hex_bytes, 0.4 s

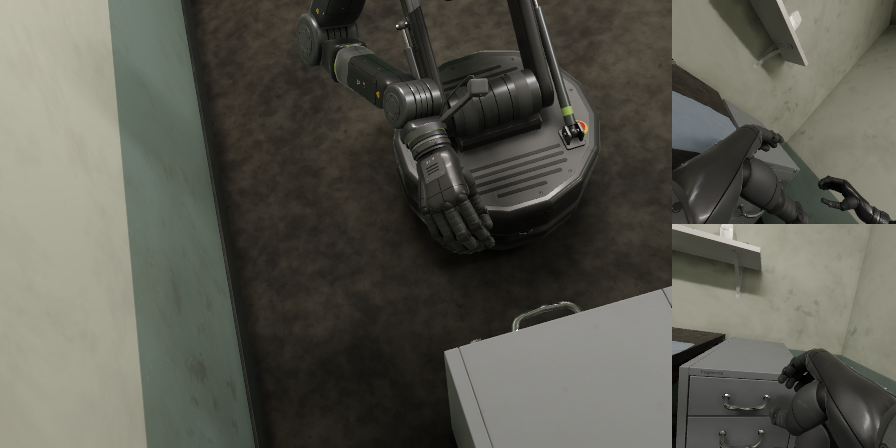R 67 858 399, 49 70 -52, -16 -52 -84, 34, tips 15 23 124, 21 71 126, 4 71 125, -12 72 122, -28 74 109. L 381 814 458, -100 1 -10, -9 27 96, 96, tips 15 12 123, 21 -106 124, 4 -106 125, -13 -107 122, -28 -104 102. Camera 1021, -16 88 44, 98 18 0

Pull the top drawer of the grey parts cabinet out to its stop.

9BC82BB269575565D2A50800800800800800800800800800800800800800800800800800800800800800000800800800800800800800800800800800800800800800
